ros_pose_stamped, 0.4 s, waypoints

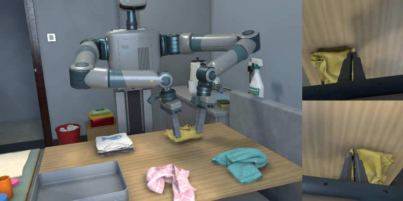R 552 95 43, -3 19 -98, -99 -17 0, 6. L 533 203 42, 3 -17 -98, 99 17 0, 5. Base. Camera 1679 -246 478, -95 20 -23, 21 98 -5
right_pose: {position: {x: 0.5521, y: 0.0949, z: 0.0428}, orientation: {x: -0.760, y: 0.643, z: 0.072, w: 0.064}}
right_gripper: {position: 0.0063}
left_pose: {position: {x: 0.5328, y: 0.2034, z: 0.0416}, orientation: {x: 0.642, y: 0.761, z: -0.054, w: 0.068}}
left_gripper: {position: 0.0047}
base: {forward: 0.0000, left: 0.0000, turn_left: 0.000}

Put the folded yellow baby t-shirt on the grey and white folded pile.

right_pose: {position: {x: 0.5508, y: 0.0654, z: 0.2021}, orientation: {x: -0.760, y: 0.644, z: 0.072, w: 0.059}}
right_gripper: {position: 0.0061}
left_pose: {position: {x: 0.5317, y: 0.1708, z: 0.2003}, orientation: {x: 0.646, y: 0.759, z: -0.056, w: 0.061}}
left_gripper: {position: 0.0063}
base: {forward: 0.0000, left: 0.0002, turn_left: 0.000}
